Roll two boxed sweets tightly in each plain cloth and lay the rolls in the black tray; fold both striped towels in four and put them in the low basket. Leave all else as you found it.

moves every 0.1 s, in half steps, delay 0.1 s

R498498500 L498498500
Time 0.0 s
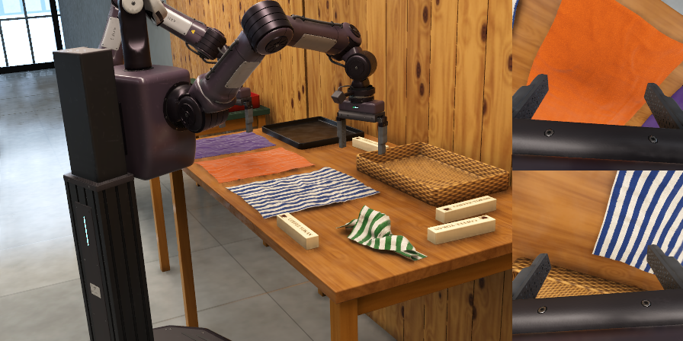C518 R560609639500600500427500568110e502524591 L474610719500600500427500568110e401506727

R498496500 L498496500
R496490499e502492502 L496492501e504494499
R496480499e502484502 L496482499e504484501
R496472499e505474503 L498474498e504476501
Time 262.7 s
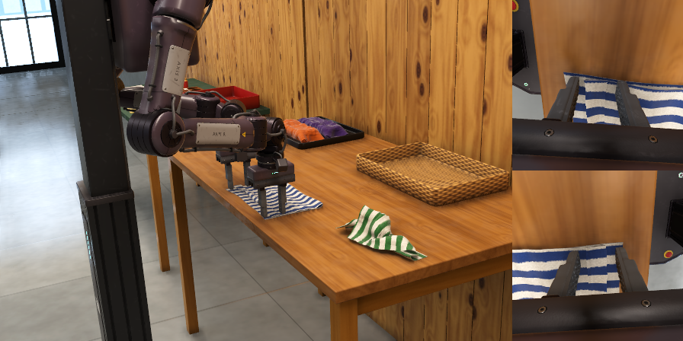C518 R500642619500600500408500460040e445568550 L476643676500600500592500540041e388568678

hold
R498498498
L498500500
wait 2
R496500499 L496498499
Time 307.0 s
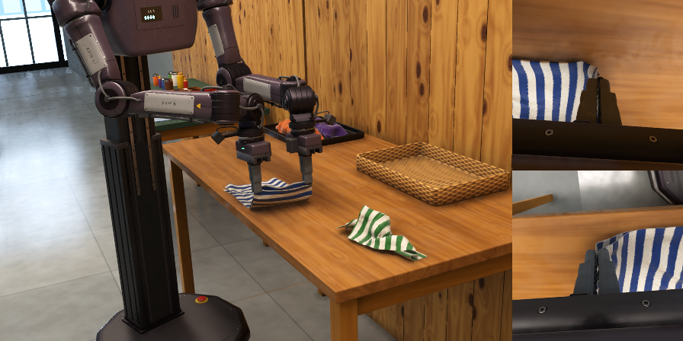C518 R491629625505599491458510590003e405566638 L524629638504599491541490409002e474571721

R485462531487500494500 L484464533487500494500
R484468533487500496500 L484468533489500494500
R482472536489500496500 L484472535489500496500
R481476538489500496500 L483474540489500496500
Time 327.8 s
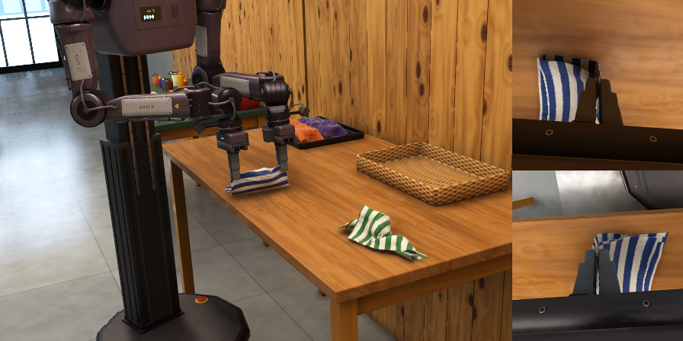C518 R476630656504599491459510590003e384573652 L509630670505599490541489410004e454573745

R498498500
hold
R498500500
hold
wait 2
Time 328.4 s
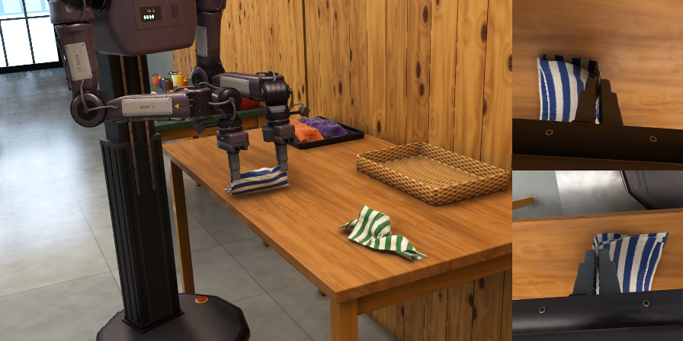C518 R476630656504599491459510590003e384573652 L509630670505599490541489410004e454573745

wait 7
R499486496493500497500 L499486496495500497500
R502472489489498494500e501498463 L501472494489498496500
R505462485484496493500e507492450 L501462494485496495500
R505458483484494493500e512490441 L501458492482494493500
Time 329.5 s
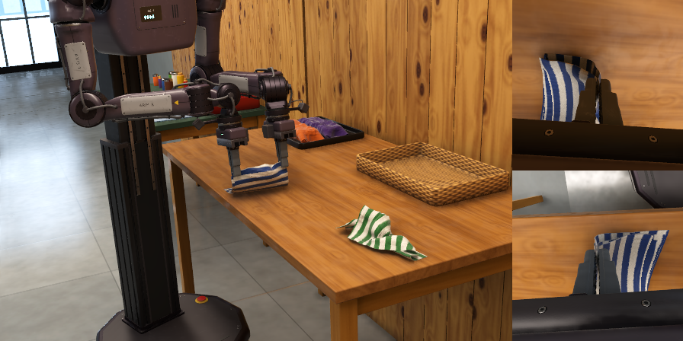C518 R477626654507599485458516589003e384573649 L510626669507599485542484411004e453573746

R503450481482492489500 L502456491484494491500
R504450479480492489500 L502456489484494491500
R508456476484494493500 L503456485486492492500
R509458474489494494500 L505458483489492494500
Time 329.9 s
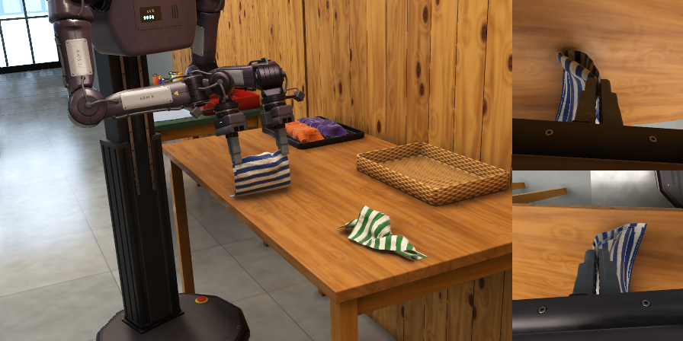C518 R479616650515595473455531584003e386570636 L510616667514595474545470416004e449572749

R511458470491492496500 L506460479491492496500
R514458465493492497500 L507460474493492495500
R516458456495492497500 L510458464493492495500
R517458448495492497500 L512458457495492497500
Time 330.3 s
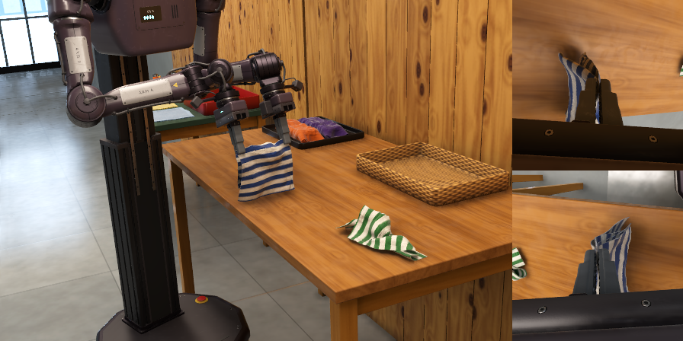C518 R482607643519593469451537579003e388568630 L512608661519593469549463421004e451572749

R518462442495492497500 L515460450496492499500
R521464437495492497500 L517464446496492499500
R521470437498492498500 L514470445497492496500
R521476439498494498500 L515476447497492496500
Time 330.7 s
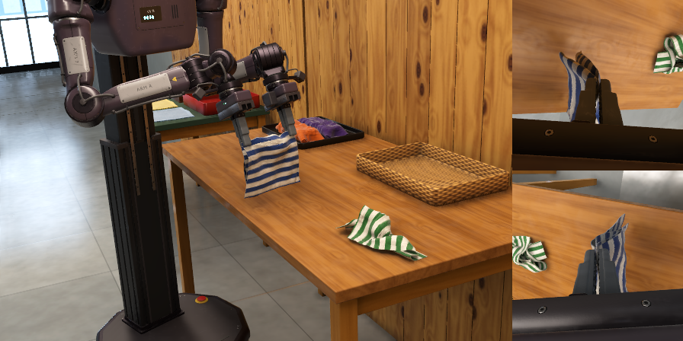C518 R486600631523592468447540575003e388568630 L516600651522592467552460424004e457574741

R522484441498494498500 L517484448498494498500
R521488439498494498500 L517488446498494500500
R521490435498494498500 L516490442498494498500
R520492433498494498500 L517490438498494498500
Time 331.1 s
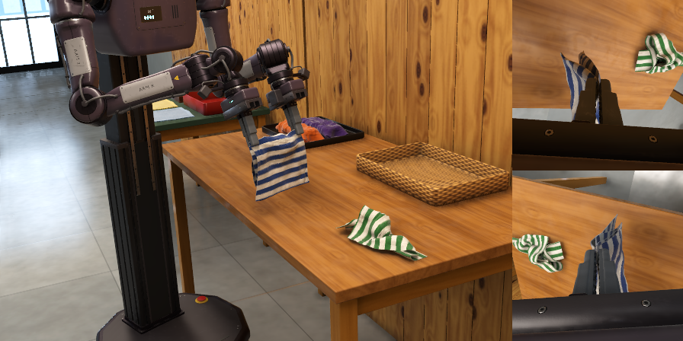C518 R492596616525591468444541572003e390569633 L520596637525591468556459428004e468574733

R522492431498494498500 L519490436
R524492431498494498500 L517492436498496500500
R522492433 L517492438498494498500
R520492433500496498500 L517492438500494498500
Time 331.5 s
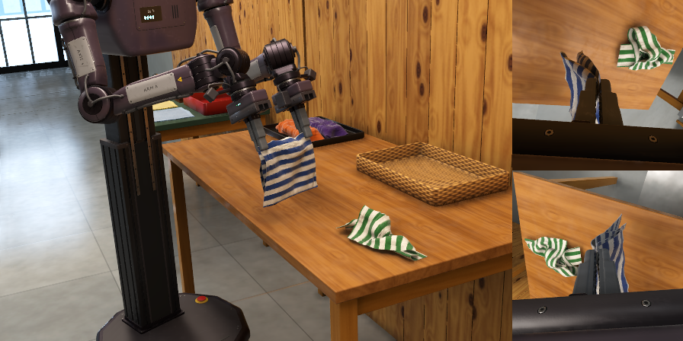C518 R497595600527591468441542569003e396568635 L525595623527591468559458431004e478571722

R519492438500494498500 L518492442500496500500
R520494443 L515494447498496500500
R517494448498496500500 L514494453498496498500
R512494457 L511494459
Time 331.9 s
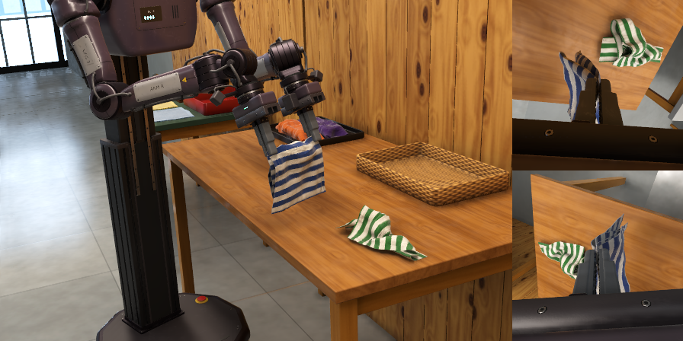C518 R502594586528591469439542567003e403566635 L529594610528591469561458433004e486566711

R508494476 L506494477
L499496494498498500500
hold
L497498505500500500500
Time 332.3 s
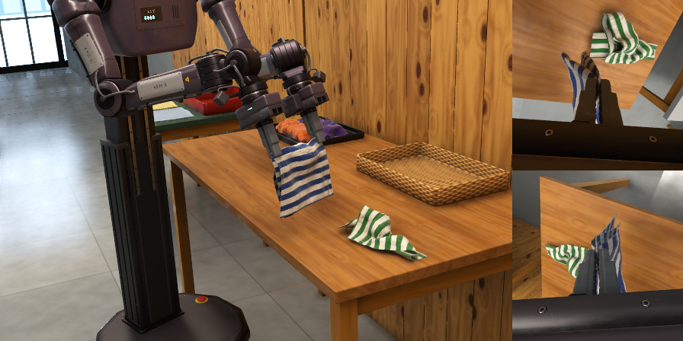C518 R504593581528591469438542566003e407564633 L530594605529591469562457434004e488563707

L498498502
R498500500
L500498502
R498500500 L500498502
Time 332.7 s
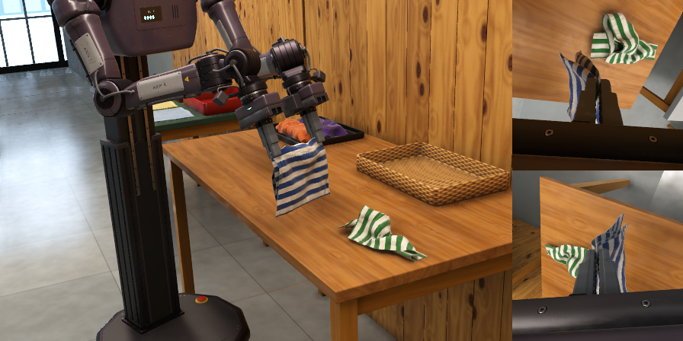C518 R504593581528591469438542566003e407564633 L530593606529591469562458434004e488563707

hold
hold
hold
hold
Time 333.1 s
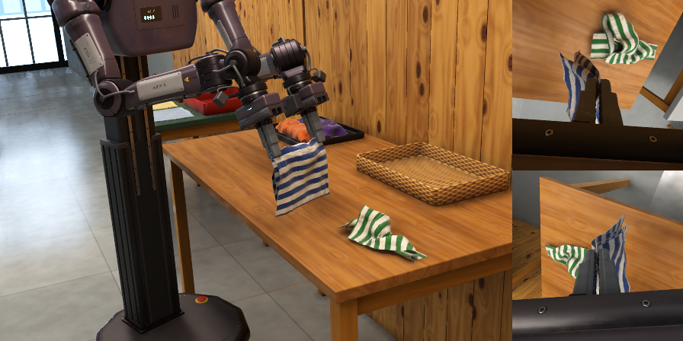C518 R504594581528591469438542566003e407564633 L530593606529591469562458434004e488563707

hold
hold
hold
hold
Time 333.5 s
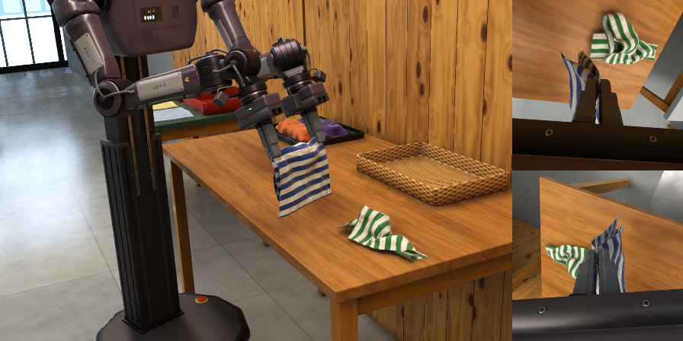C518 R504594581528591469438542566003e407564633 L530594606529591469562458434004e488563707

B502498504
B504496511
B508493519
L500500500 B511490526
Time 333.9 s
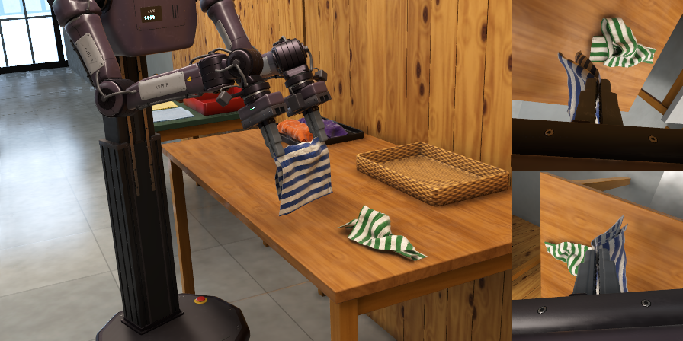C518 R507593582529591470437542565003e408564632 L533593607529591470563458435004e488563707

B515486534
B518484542
B521482549
B524479554
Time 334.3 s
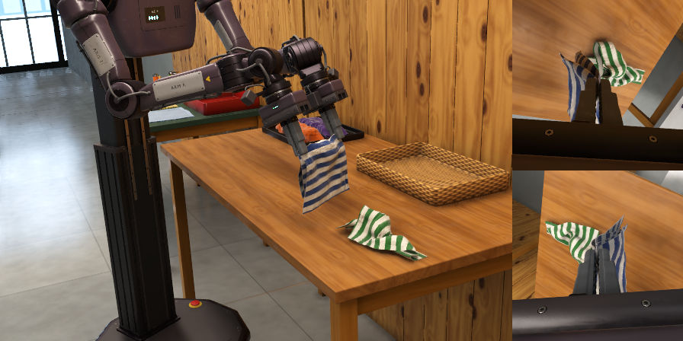C518 R519594584532591472431542559003e416564624 L542594611532591472569458441004e489563707

B526477560
B529476566
B531475570
B533473574
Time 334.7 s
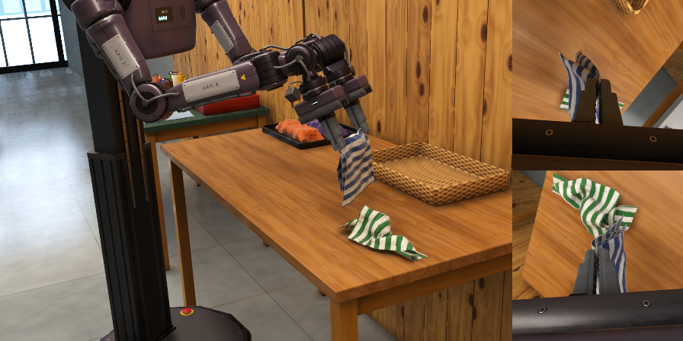C518 R544593592537591480420542543003e433564612 L562593624537591480580458457004e489563706

B534472577
B535471579
B535471581
B535471581
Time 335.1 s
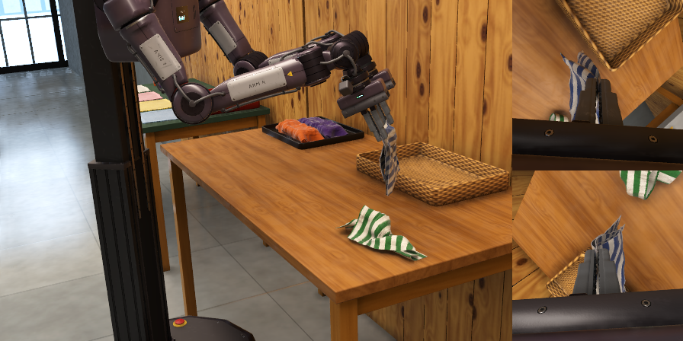C518 R571594609541591489412542523003e458564601 L580594643541591489588458477004e490563706

R498498502 B536471581
B536471580
B535472578
B533472575
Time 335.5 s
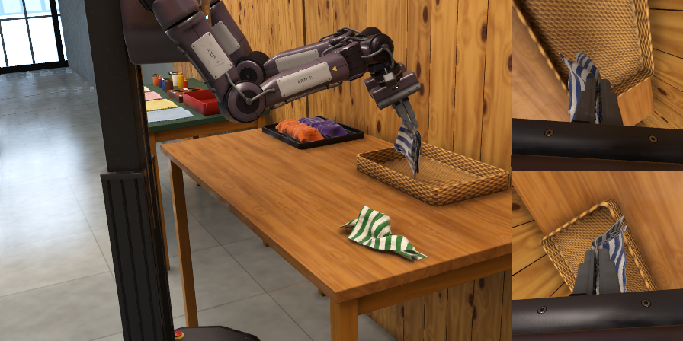C518 R591594629542591498409542503003e486564596 L592593665542591498591458497004e491563706

B531473572
B529475568
B528477564
B525479558
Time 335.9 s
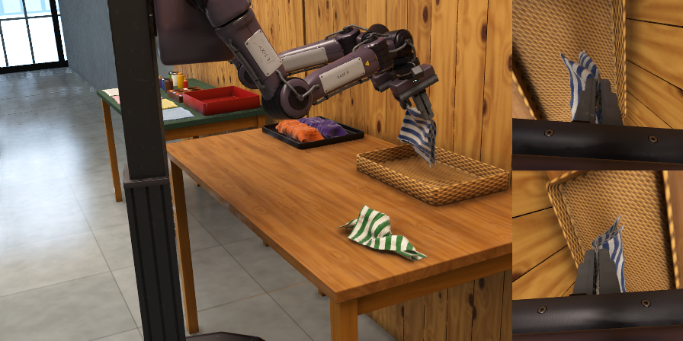C518 R608594656541591509411542481003e511564598 L600593691541591509588458519004e491563706

B522481552
B520483545
B517485538
B513488531
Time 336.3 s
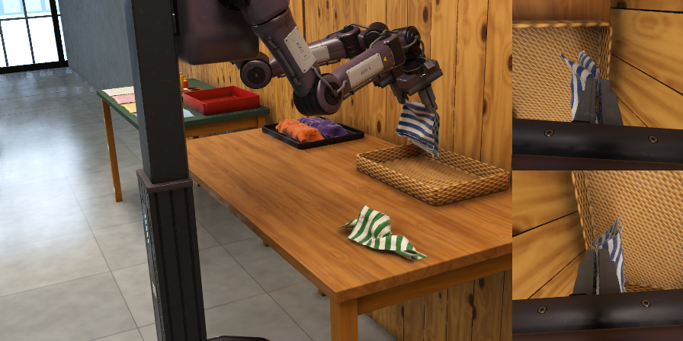C518 R615594675539591515415542467003e529564603 L602594709540591515584458533004e492563707

B509491524
B506494515
B503497507
hold
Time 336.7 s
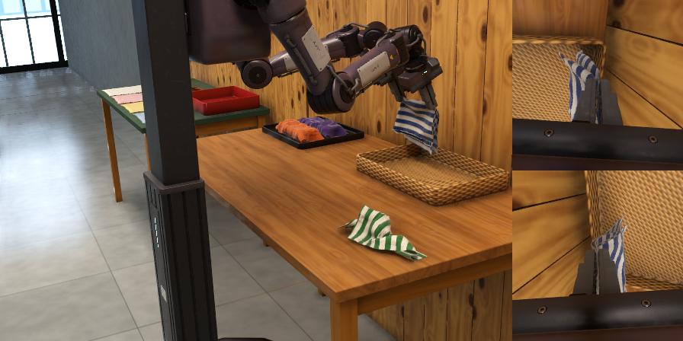C518 R617594683538591517418542462003e537564606 L601594715538591518582458538004e492563707

hold
hold
hold
hold
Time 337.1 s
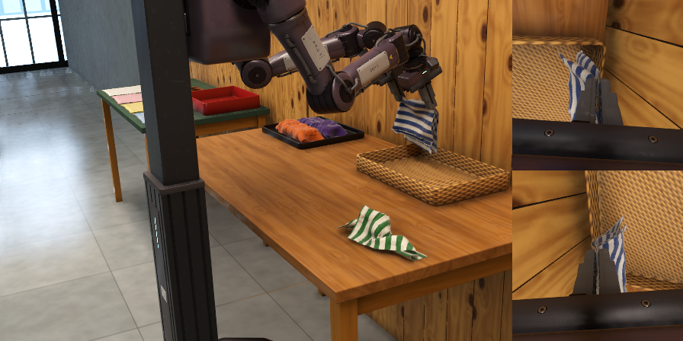C518 R616593683538591517418542462003e537564606 L601593716539591518582458538004e492563707

hold
hold
hold
hold
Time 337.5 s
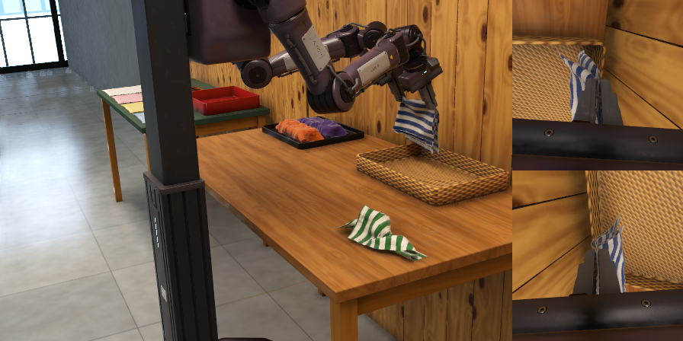C518 R616594683538591517418542462003e537564606 L601594716538591518582458538004e492563707

hold
hold
hold
hold
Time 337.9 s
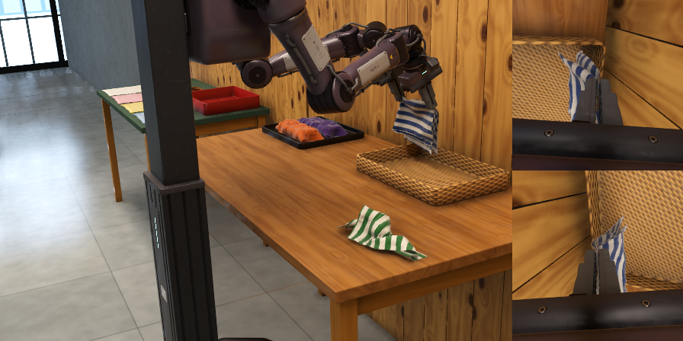C518 R616594683538591517418542462003e537564606 L601594716538591518582458538004e492563707

hold
hold
hold
hold
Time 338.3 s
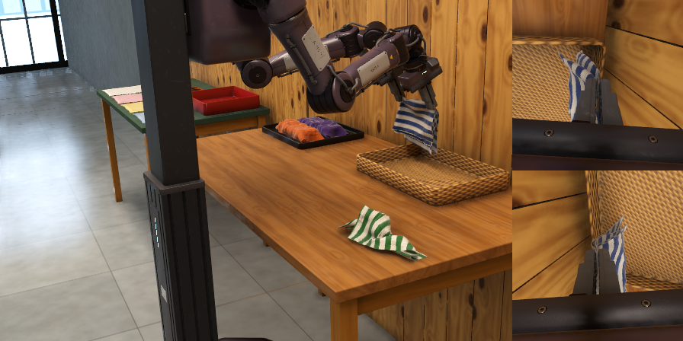C518 R616594683538591517418542462003e537564606 L601594716538591518582458538004e492563707

R508500501502500498500 L511500502502500498500
R521502502 L523502504502502498500
R529504505501502496500 L530506507501502496500
R532506506503502495500 L534506506501502496500
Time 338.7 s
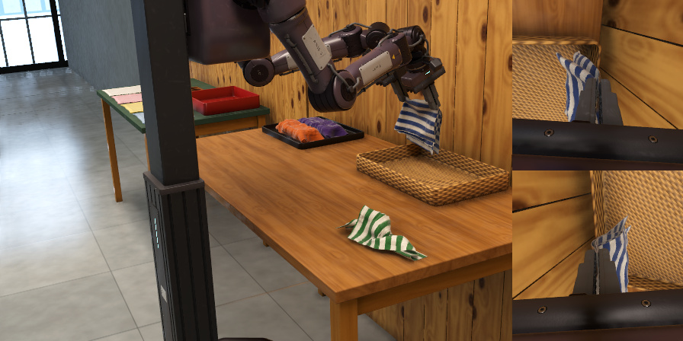C518 R620594684539590518418543462003e538563607 L605594716540590518582456537004e494561708

R530508507503502495500 L530508507501502496500
R523508506503502495500 L525508504501500494500
R517512503501500494500 L515514505503500495500
R511520504501500496500 L511518506503500495500
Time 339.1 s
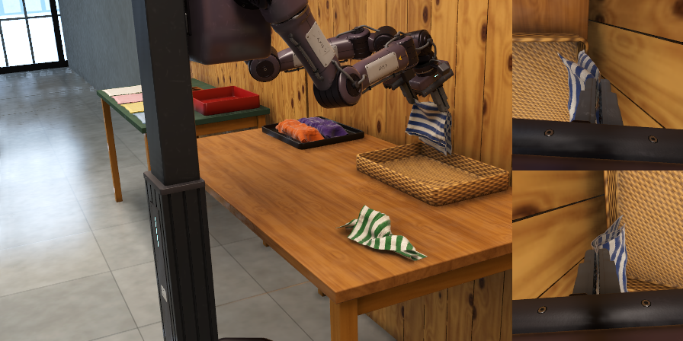C518 R626596685543588519419547465003e541561609 L612597718543588519581453536004e498558709

R509528504501500496500 L509526504501500496500
R507532505501500496500 L507532503501500496500
R504534501502500498500 L505534503
R500532500502500498500 L500532502
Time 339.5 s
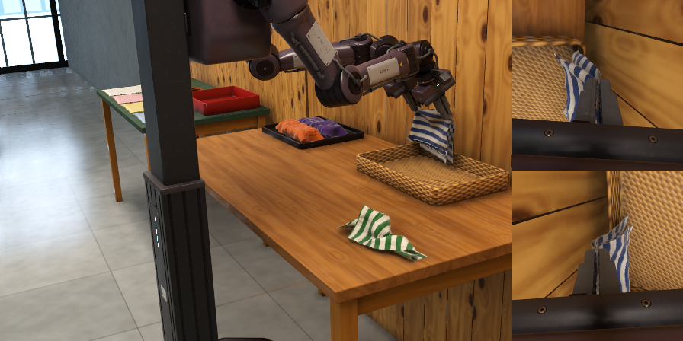C518 R629603686545587519420549465003e542561609 L614603719545587520580451535004e499557711

R491526496 L491526496
R480522491 L480522489
R471520487 L471518487
R467516484 L465518486500500498500
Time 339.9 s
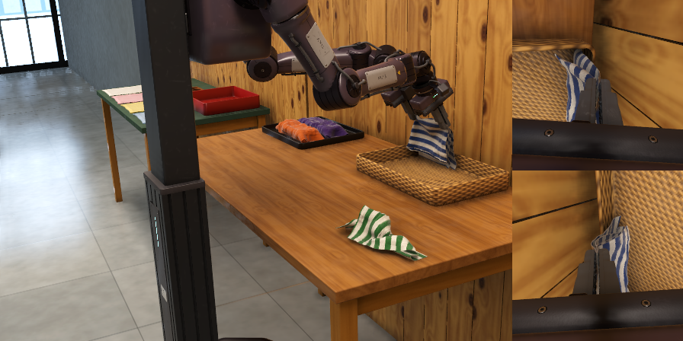C518 R627609686546587520421550465003e540562607 L613609718545587520579450535004e497558711

R464518482 L463518484
R465518486 L465518486
R469518487502500498500 L469516485502500498500
R473514487 L474516489
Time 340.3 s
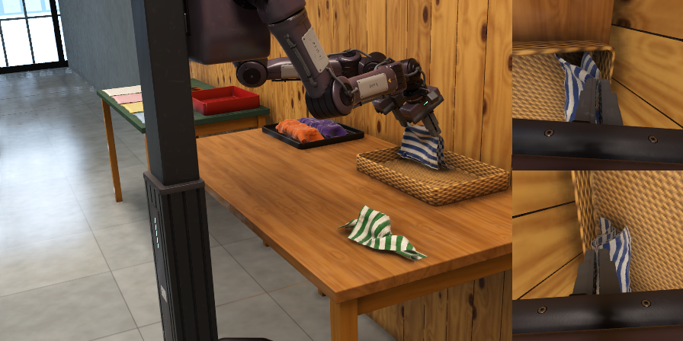C518 R620613683546587520421550465003e536566602 L605613715546586520579450535004e490562712

R482508491 L482508493
hold
hold
hold
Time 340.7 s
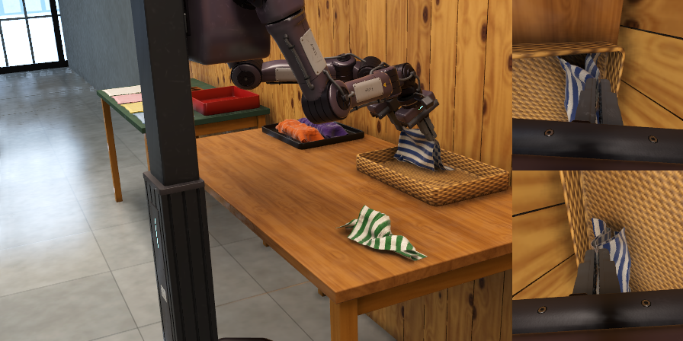C518 R616616681547586521421551466003e533567598 L602615714547586521579449535004e486564713

hold
hold
R496496499
R496496499 L496498499
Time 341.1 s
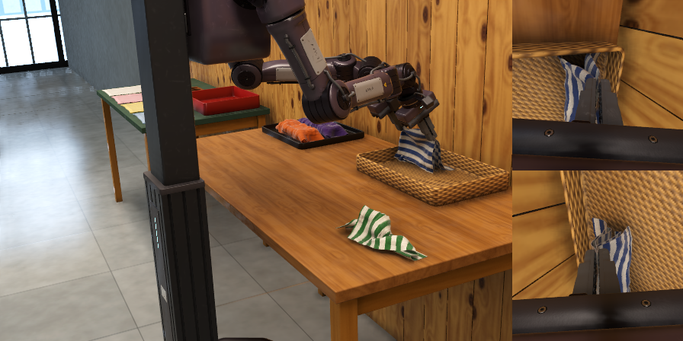C518 R616615681547586521421551466003e534567599 L602615714547586521579449535004e486564713

L496498499
hold
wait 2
R498496498 L498496498
Re499510506 Le503510495
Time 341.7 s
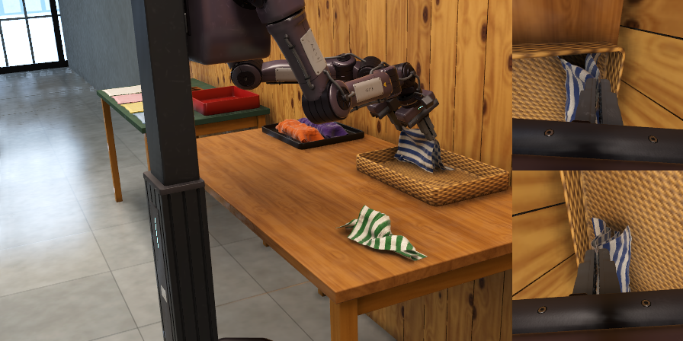C518 R616615681547586521421551466003e533567598 L602615714547586521579449535004e486564713

Re501518506 Le503520495
Re503524504 Le504524497
Re505526505 L498496500e506528499
R498496500e505532505 Le506532497
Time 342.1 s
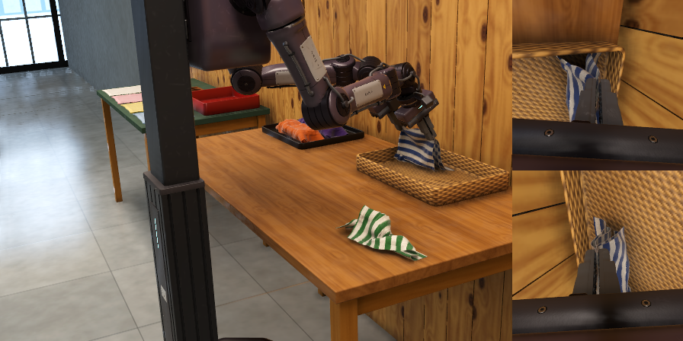C518 R616615681547586521421551466003e533571599 L602615714547586521579449535004e486568713

Re507534505 Le508536497
Re507536505 Le507538495
Re507536507 Le509538494
Re507534507 Le509536494
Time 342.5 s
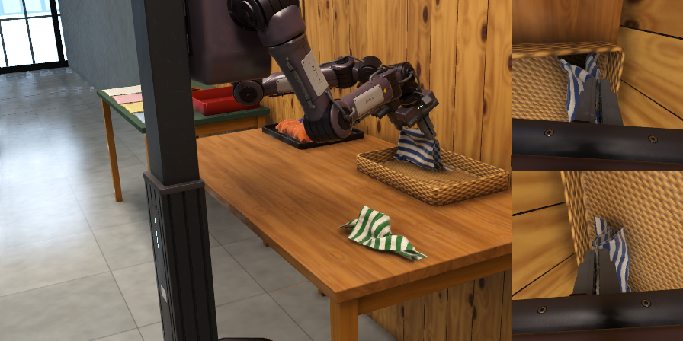C518 R616615681547586521421551466003e534579599 L601615714547586521579449534004e486576712

Re505530507 Le509532494
R500498498e505526507 Le509528494
R498500498e505522507 L498500500e509522496
Re505516505 Le508516497
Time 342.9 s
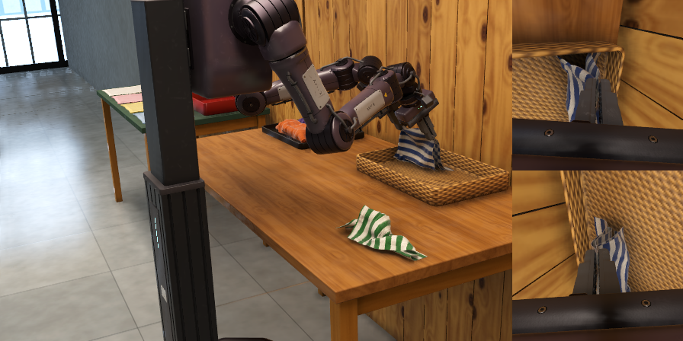C518 R616615681547586521421551466003e535586600 L601615714547586521579449535004e487584711

hold
hold
hold
hold
hold
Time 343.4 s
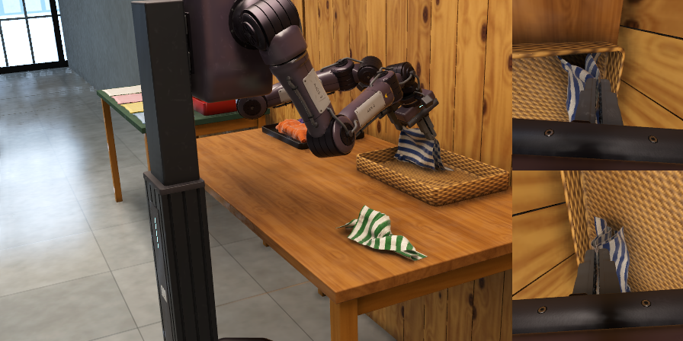C518 R616615681547586521421551466003e536588600 L601615714547586521579449535004e488586711

R491482496500498498500 L491480496500500498500
R482464491 L482460491
R475452488502500498500 L474452489502498498500
R471450487502500498500 L471450487
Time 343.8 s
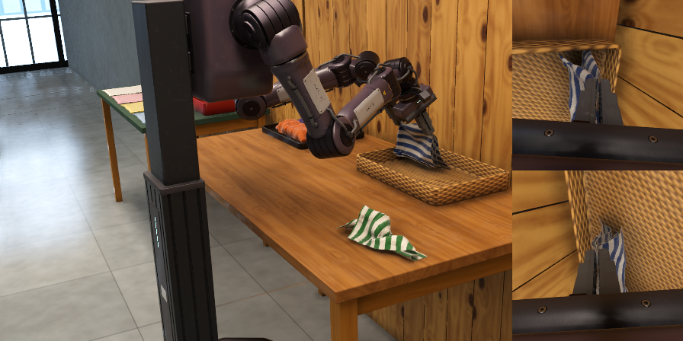C518 R614610680547585521422552465003e535588599 L599610713548585521578448535004e487587710

R469458487500500498500 L471458487
R467470486500500498500 L467470486500500500500
R460484481 L458484481
R449492477 L447492477
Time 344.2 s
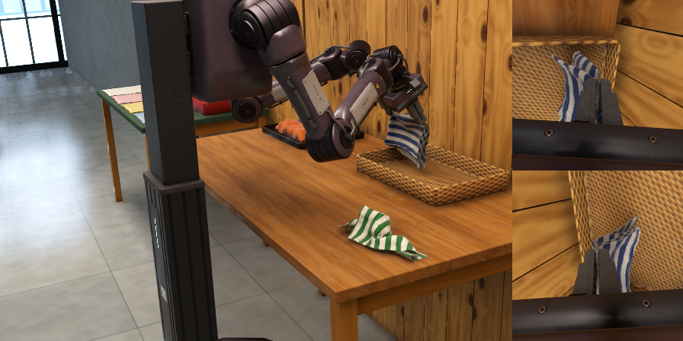C518 R607602677549585522423553465003e535589595 L592602710548585521577447535004e484589708

R438496473 L438496475
R436498473 L436498473
R449498477 L449498477
R465500484 L465500484500500500500
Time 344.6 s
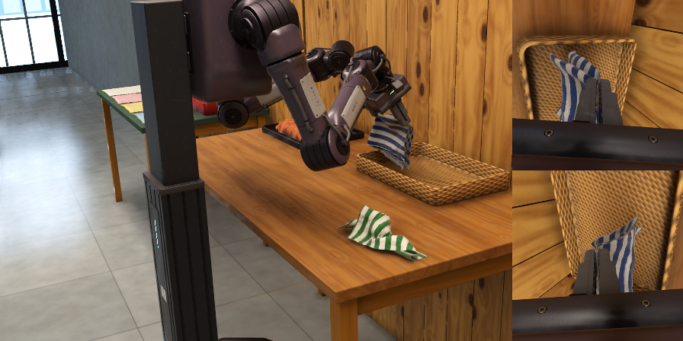C518 R596601672549584522423554465003e531591586 L581601704549585521577447535004e474592708

R482506493498500502500 L485506495
R498512500 L498512500498500502500
R507516505499500504500 L507516503497500505500
R511518504499500504500 L511518504497500505500
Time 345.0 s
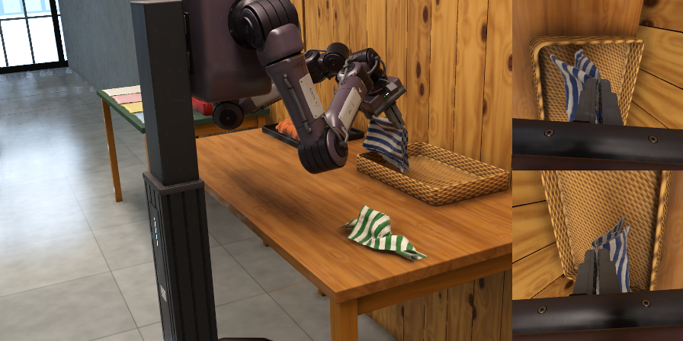C518 R592603670548585521422552465003e530591583 L577603703547586521578448535004e470593708

R516518507499500504500 L516516507499500504500
R522516510499500504500 L520516511499500504500
R529514513497500505500 L529516513499500504500
R533514514 L533516514499500504500
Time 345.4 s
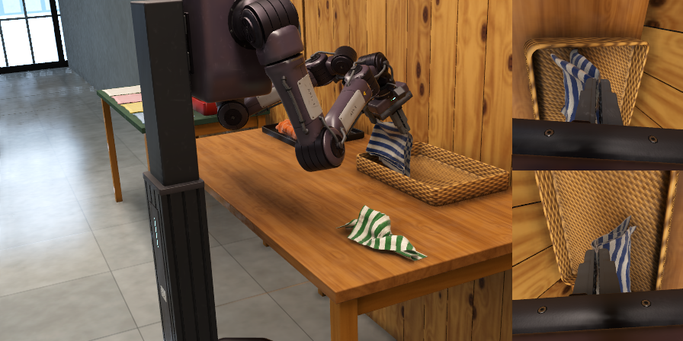C518 R596607672544588520420548464003e528592588 L581607705544588519580452535004e474592705

R531514515498500502500 L533514514
R526510511498500502500 L526510511498500502500
R513504506 L513504506
hold
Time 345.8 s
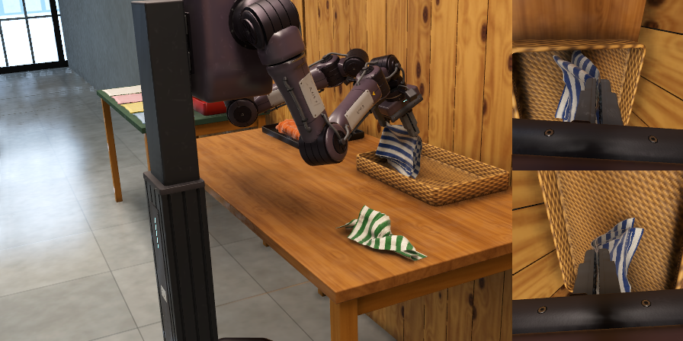C518 R603610675542589518419546464003e531591594 L588610708542589518582455536004e480591705

hold
hold
hold
hold
